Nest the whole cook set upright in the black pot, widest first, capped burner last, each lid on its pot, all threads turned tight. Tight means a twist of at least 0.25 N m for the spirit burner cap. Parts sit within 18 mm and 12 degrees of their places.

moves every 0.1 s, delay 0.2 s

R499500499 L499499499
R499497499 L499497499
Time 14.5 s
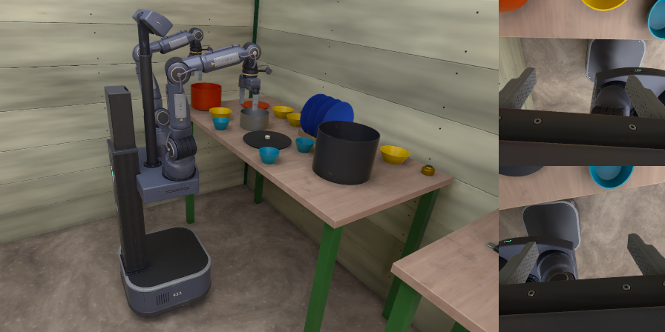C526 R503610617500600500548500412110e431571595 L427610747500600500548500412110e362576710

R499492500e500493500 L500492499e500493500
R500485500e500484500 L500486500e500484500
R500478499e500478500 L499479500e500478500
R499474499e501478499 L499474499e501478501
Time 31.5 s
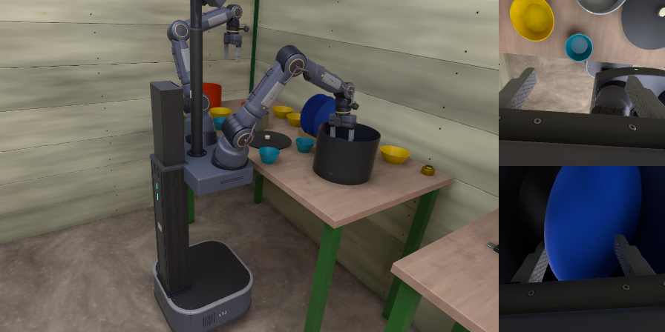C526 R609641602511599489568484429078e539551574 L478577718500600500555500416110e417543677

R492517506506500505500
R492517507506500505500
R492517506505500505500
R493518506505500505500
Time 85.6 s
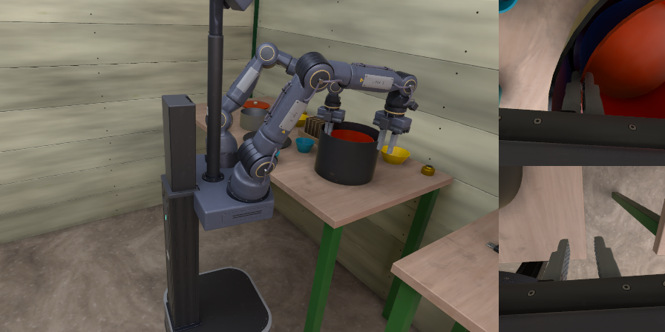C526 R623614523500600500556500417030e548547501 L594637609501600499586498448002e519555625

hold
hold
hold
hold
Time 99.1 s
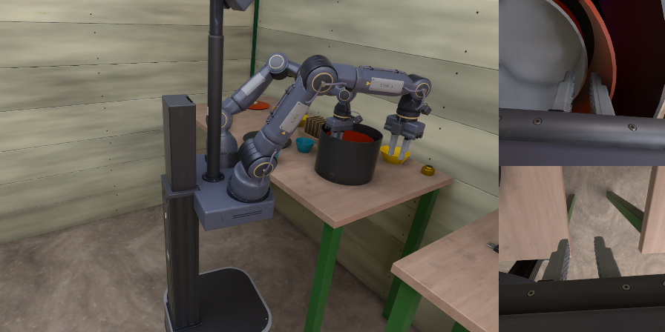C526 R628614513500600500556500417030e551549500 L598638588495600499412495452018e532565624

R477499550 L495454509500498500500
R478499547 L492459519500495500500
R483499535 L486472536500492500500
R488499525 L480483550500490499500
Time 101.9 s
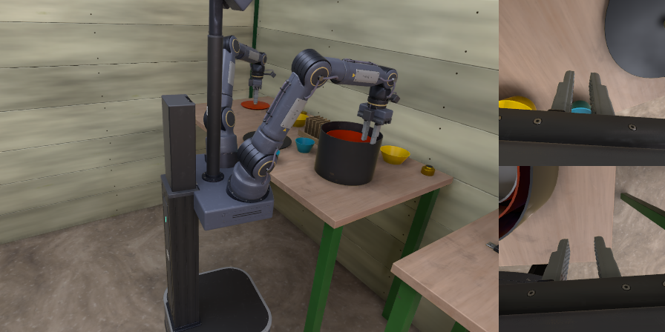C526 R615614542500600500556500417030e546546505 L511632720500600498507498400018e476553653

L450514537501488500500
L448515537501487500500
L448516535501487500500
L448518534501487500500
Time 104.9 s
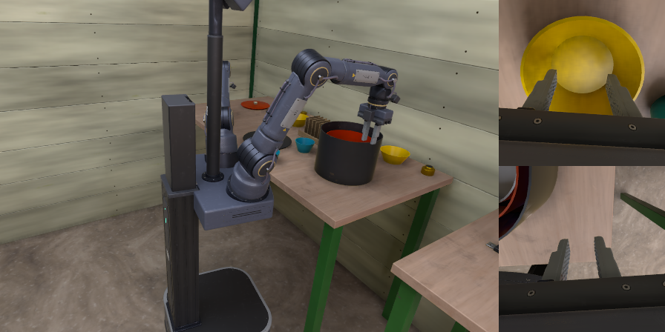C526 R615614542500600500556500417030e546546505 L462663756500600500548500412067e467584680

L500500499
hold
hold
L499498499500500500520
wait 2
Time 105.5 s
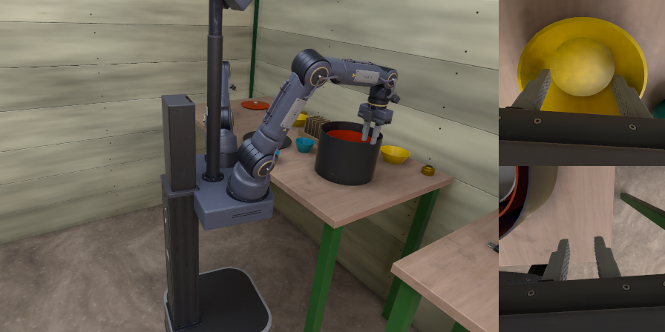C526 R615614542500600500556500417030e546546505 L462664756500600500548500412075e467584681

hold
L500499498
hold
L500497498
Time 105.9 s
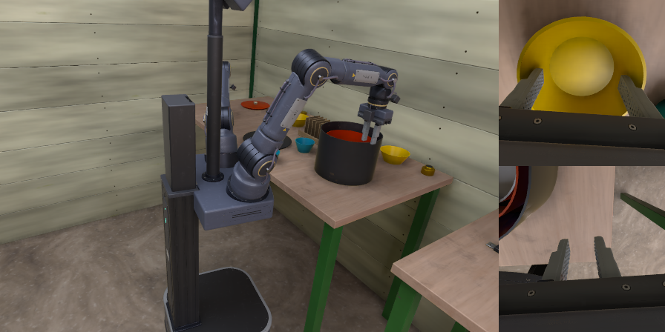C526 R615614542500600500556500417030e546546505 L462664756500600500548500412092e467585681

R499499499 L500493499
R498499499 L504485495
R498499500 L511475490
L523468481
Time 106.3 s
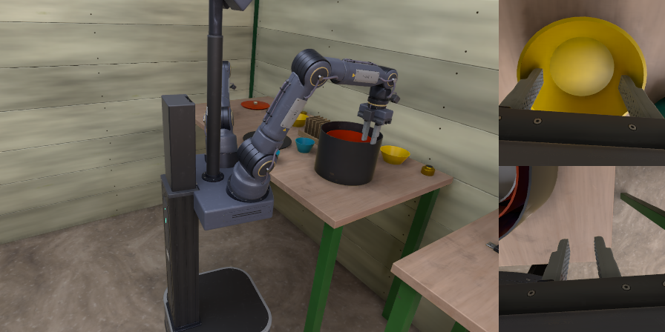C526 R615614542500600500556500417030e546546505 L462662756500600500548500412092e467584680

L535467472
L544470465
L547473462
L548476461
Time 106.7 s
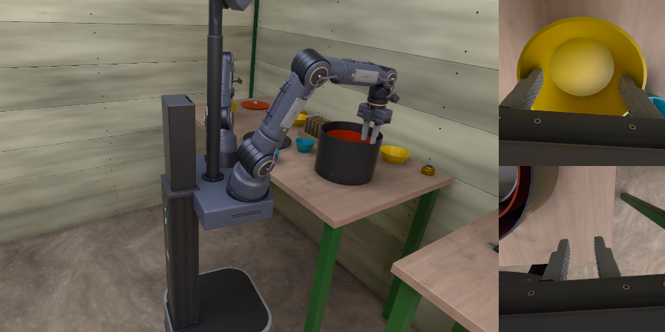C526 R615614542500600500556500417030e546546505 L473650747500600500548500412092e470573673

L549478460
L548479459
L548480458
L547481458
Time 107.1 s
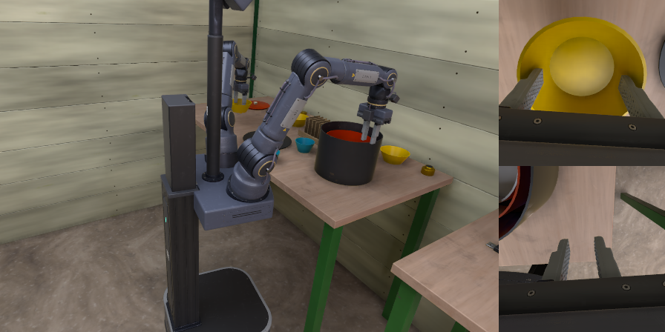C526 R615614542500600500556500417030e546546505 L494641731500600500548500412092e475559661

R499500499 L547481457
L547482457
L548482455
L547483455
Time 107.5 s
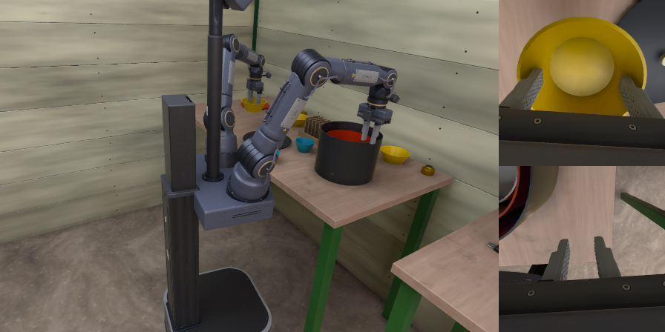C526 R615614542500600500556500417030e546546505 L514633714500600500548500412092e475551650

L545483455
L545483455
L545484454
L545485453e511501499
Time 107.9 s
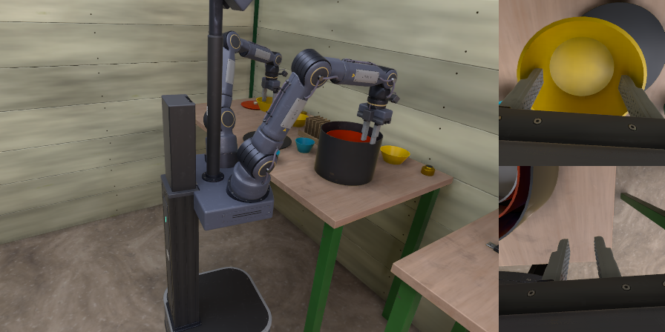C526 R615614542500600500556500417030e546546505 L533626695500600500548500412092e476548645

L545484452
L544485452
L543486451
L543486450
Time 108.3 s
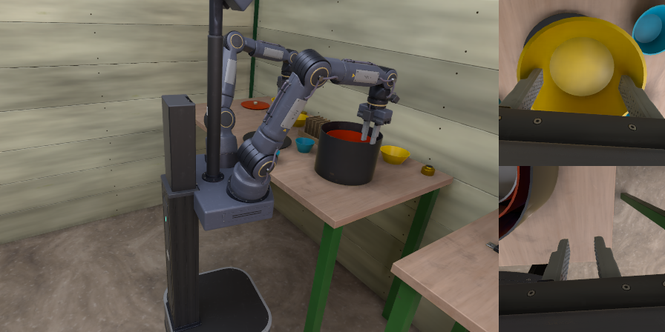C526 R615614542500600500556500417030e546546505 L552620676499600500548500412092e481548644

L542486451
L542486450
L540487451
L540488450500500499500
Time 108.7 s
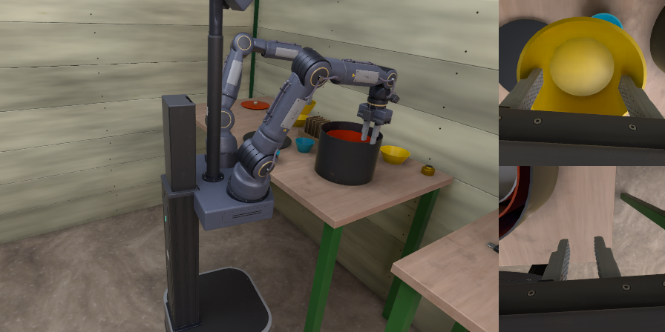C526 R615614542500600500556500417030e546546505 L570615655499600500548500412092e492549642

L540488448
L540489448
L539490447
L538492448
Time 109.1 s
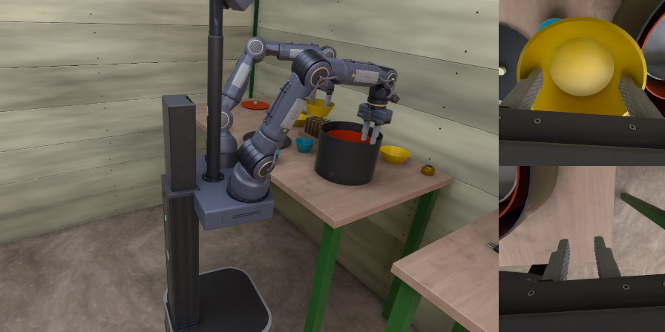C526 R615614542500600500556500417030e546546505 L587610634500600500548500412092e507552636

L537492448
L536495447
L534500449
L528504458
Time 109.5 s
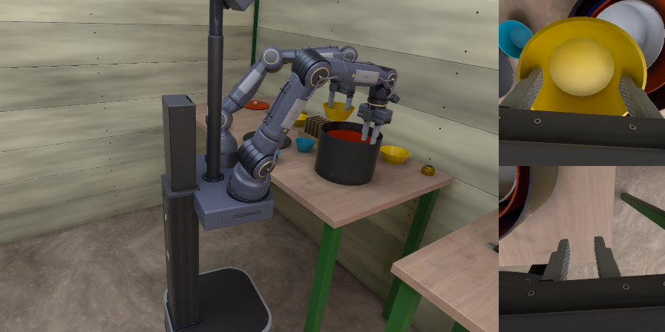C526 R615614542500600500556500417030e546546505 L604606611500600500548500412092e525559624

L519506472
L509504486
L502501496
hold
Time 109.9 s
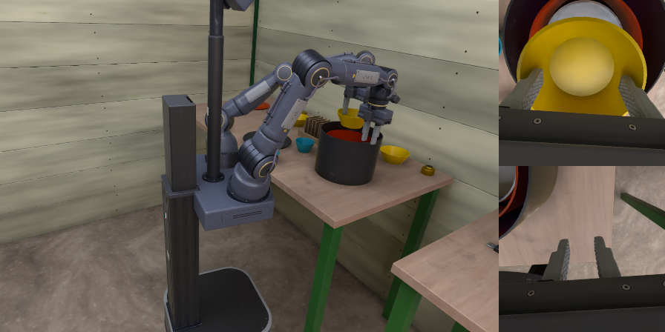C526 R615614542500600500556500417030e546546505 L614609596499600500548500412092e539571609

hold
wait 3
R498499502 L497499502
hold
L497499502
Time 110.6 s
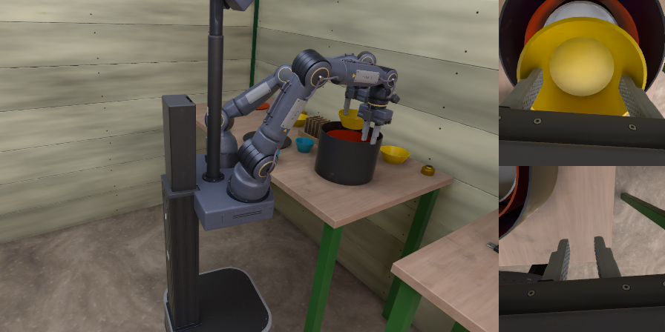C526 R615614542500600500556500417030e546546505 L615609595500600500548500412092e541573607

R498499501
hold
hold
L498507500
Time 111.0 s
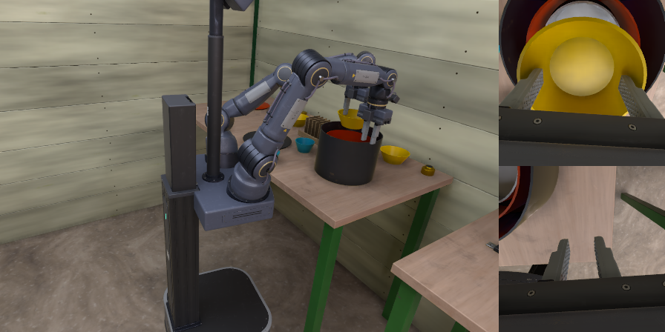C526 R615614542500600500556500417030e546546505 L614609596500600500548500412092e540572608

L498516500
L498529501
L498540501
L498548500e499501514
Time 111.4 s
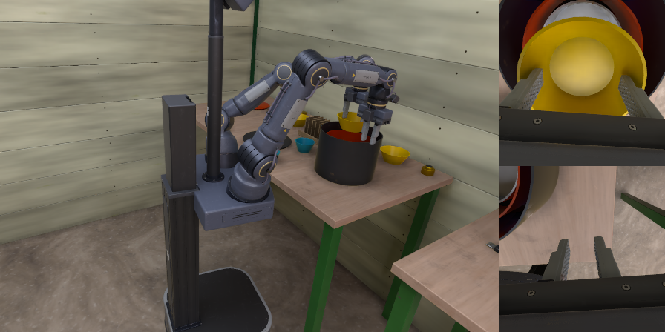C526 R615614543500600500556500417030e546546505 L615613596500600500548500412092e539571609

L498550500e503505513
L499550499
L499547499
L498543500
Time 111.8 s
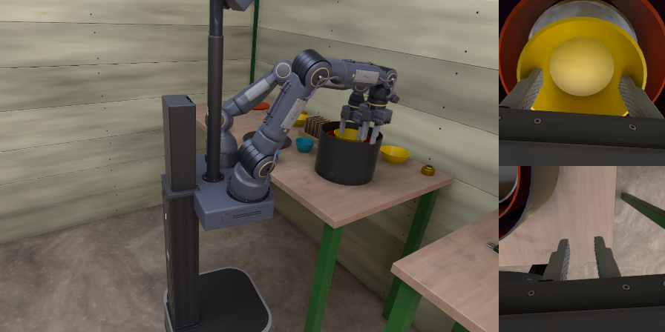C526 R615614543500600500556500417030e546546505 L614634596500600500548500412092e538571615

L498537500
L498529500
L499521501
L499513501
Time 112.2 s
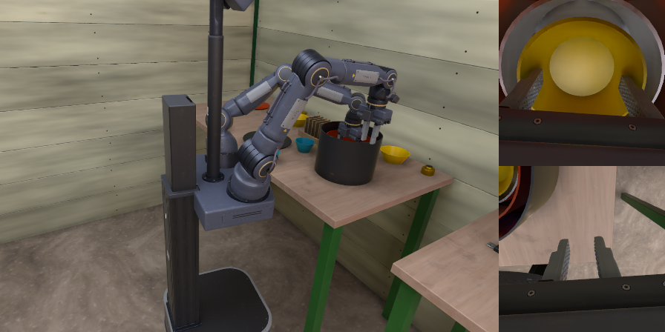C526 R615614543500600500556500417030e546546505 L614651595500600500548500412092e541574617

L499507500
hold
hold
hold
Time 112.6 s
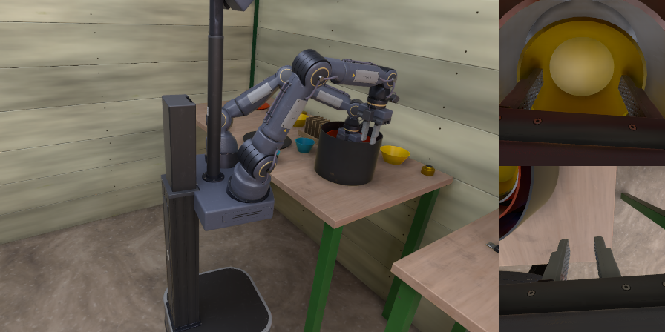C526 R615614543500600500556500417030e546546505 L614656595500600500548500412092e542576617

L498500501500500500490
L498500501500500500490
L498500501500500500490
hold
L499500500500500500490
hold
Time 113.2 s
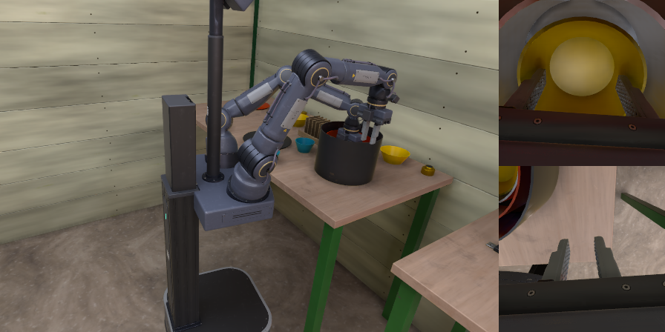C526 R615614543500600500556500417030e546546505 L614657595500600499548500412082e542576617

hold
hold
L499497500
L499493501
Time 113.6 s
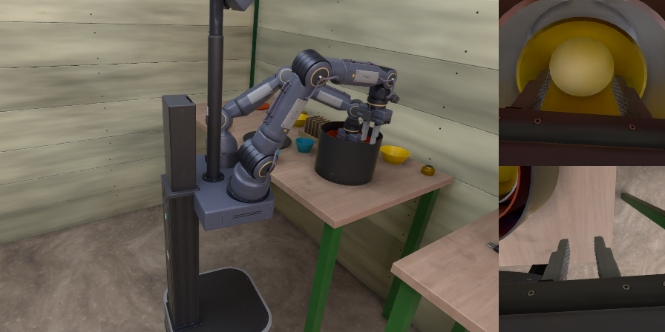C526 R615614543500600500556500417030e546546505 L614657595500600499548500412075e542576617

L498484500
L498473500
L499461500
L499454501
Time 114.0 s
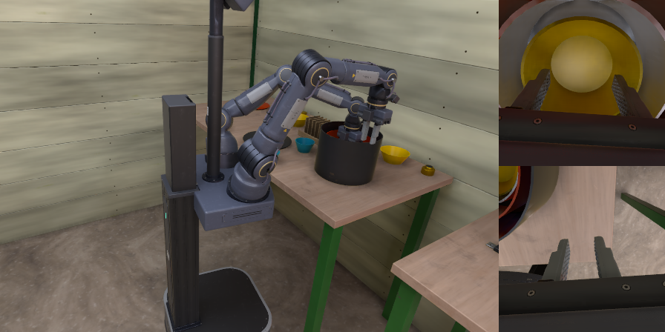C526 R615614543500600500556500417030e546546505 L614652595500600499548500412075e541575617

L498449500
L498448500
L496450504
L493454511
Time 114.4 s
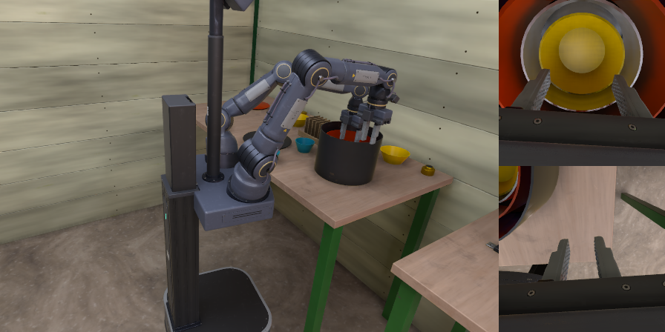C526 R615614543500600500556500417030e546546505 L614633595500600499548500412075e538571615

L485464525
L476476539500501501500
L469487549499502502500
L465494554499502502500e469482538
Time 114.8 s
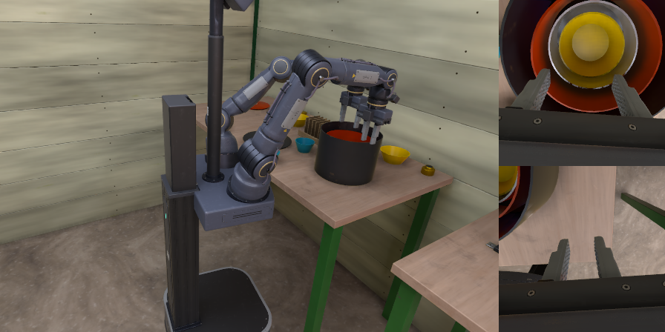C526 R615614542500600500556500417030e546546505 L611616602500600499548500412075e535567615

L463498555499501502500
L461500555499501502500
L461501552499502502500
L460502551499502502500
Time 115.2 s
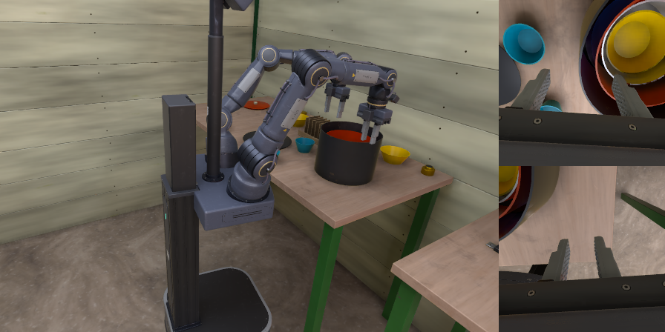C526 R615614543500600500556500417030e546546505 L597614625497600498546500411075e522559630

L459502551499501502500
L458503549499501502500
L455503549499502503500
L454504548
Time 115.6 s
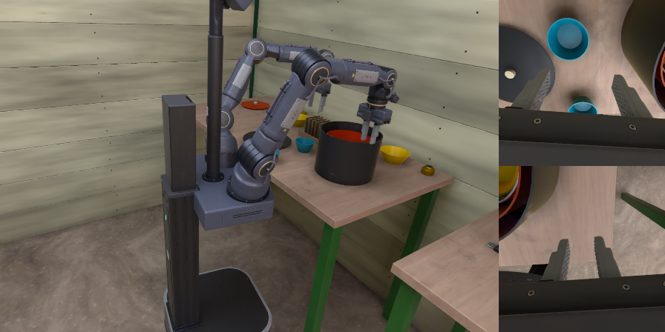C526 R615614543500600500556500417030e546546505 L580615646495600497544499410075e507554640

L453504547500502502500
L452504545500502502500
L451505543499502503500
L449505543499501503500
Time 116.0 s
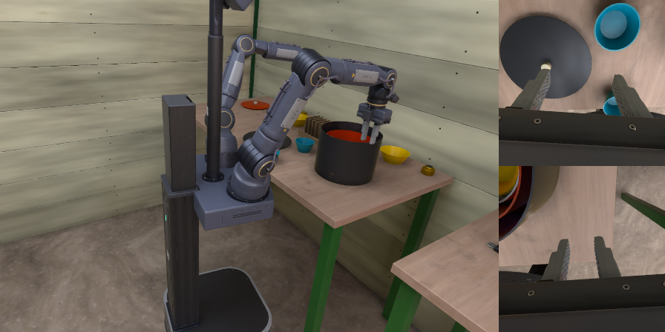C526 R615614543500600500556500417030e546546505 L562617666492600496541500409075e494551645

L449505540499501502500
L447506539500502502500
L447506536500502502500
L445506535499502503500
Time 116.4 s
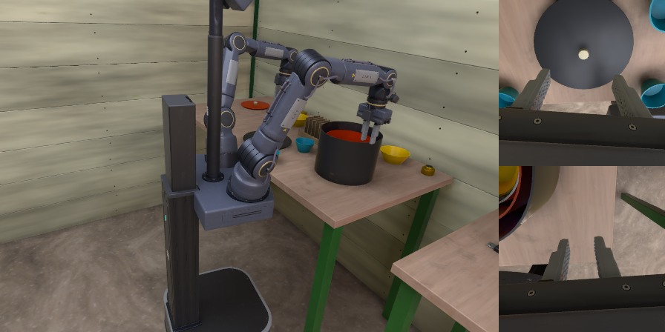C526 R615614543500600500556500417030e546546505 L541620684489599494539499408075e483549646

L445506534
L443507533500502502500
L442507530500502503500
L441507528499502503500
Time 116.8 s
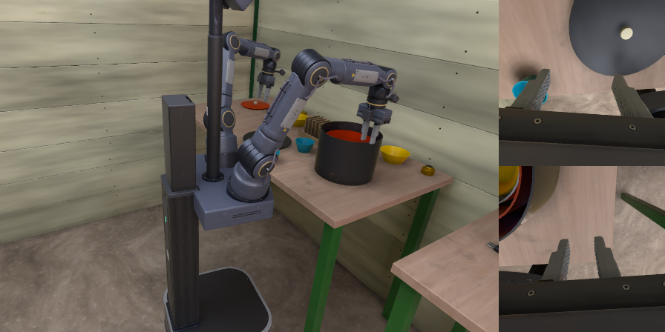C526 R615614543500600500556500417030e546546505 L518623700486599493537499407075e476549646

L441507526499501502500
L438507525500501502500
L438507522500502503500
L439507520500502503500
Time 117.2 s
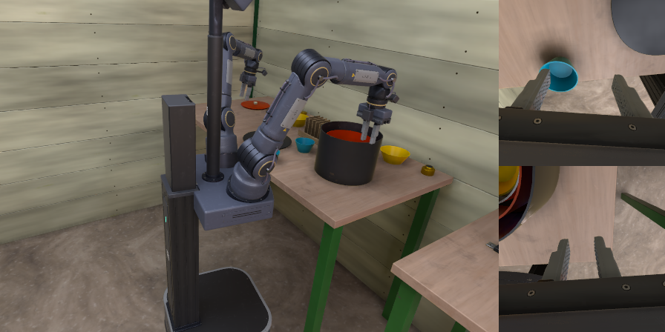C526 R615614543500600500556500417030e546546505 L494626712482598492535499406075e472549647

L438508519500502502500
L437509517499502502500
L437508514499502502500
L436508513500502503500
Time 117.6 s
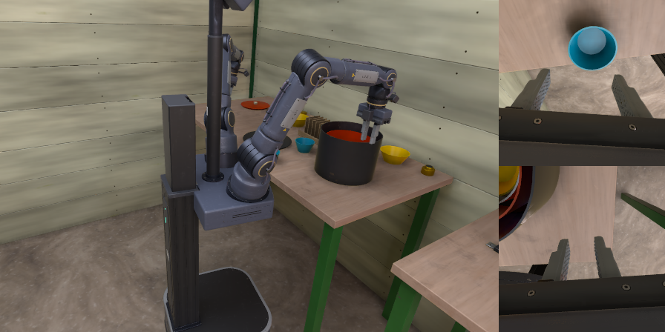C526 R614614543500600500556500417030e546546505 L468630721479597492532500405075e469551650

L436509511
L435509509500501503500
L436509508500502503500e484515516
L436509506
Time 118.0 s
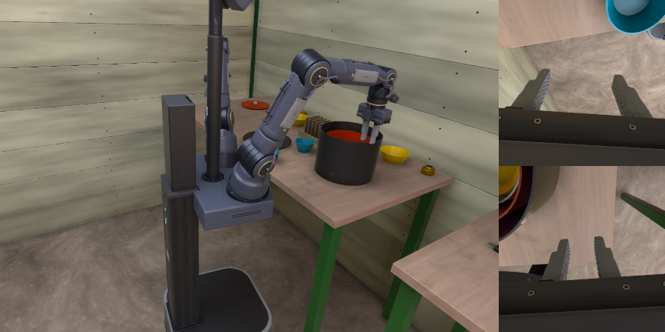C526 R614614543500600500556500417030e546546505 L441634727476597492530500405075e466555656

L433510504500502502500
L435510503500502502500
L435511501499502502500
L437511500500501502500
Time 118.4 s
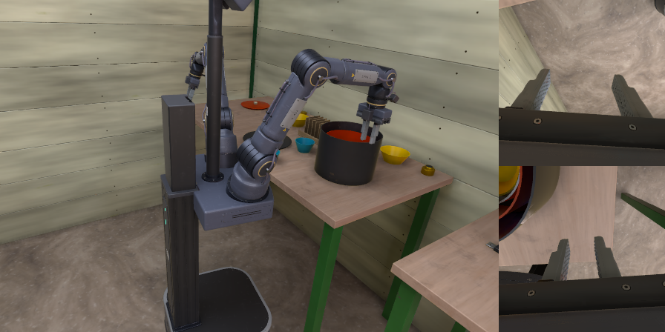C526 R614614543500600500556500417030e546546505 L414638730472596492527500404075e459562662

L437512498500501503500
L435513497500501503500
L438514496500502502500
L442516495500502502500
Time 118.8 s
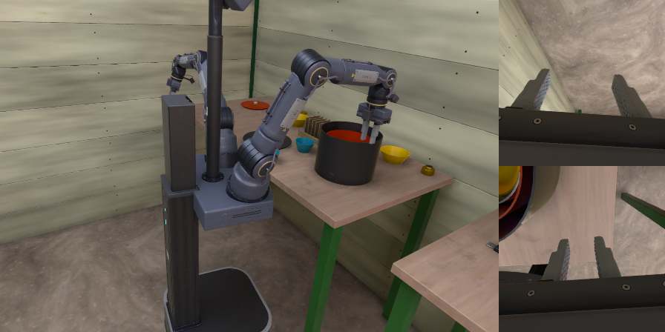C526 R614614543500600500556500417030e546546505 L387643730469595491525499403075e448573669

L453516495
L467514496
L483508498
L493503498
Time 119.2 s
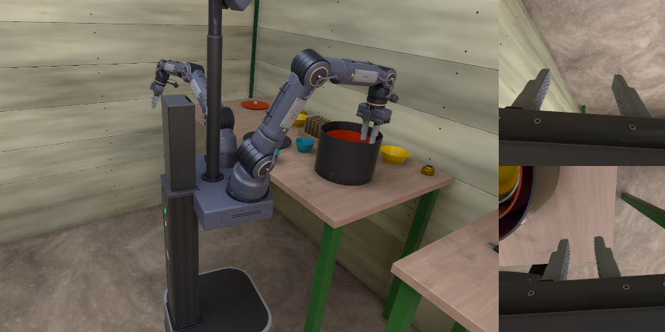C526 R614614543500600500556500417030e546546505 L365650729468594491524499403075e434588672

hold
L500499499500500501500
hold
hold
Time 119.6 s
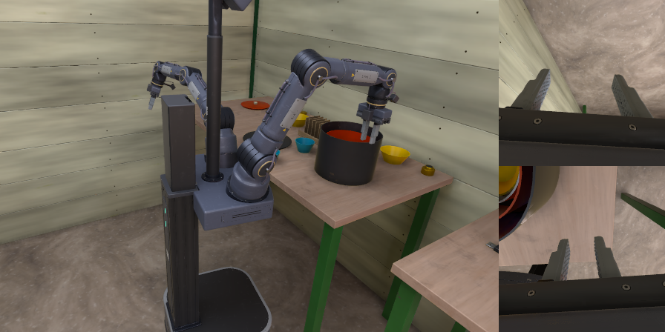C526 R614614543500600500556500417030e546546505 L362652729467594492524500403075e431593672

hold
hold
L502499497
hold
hold
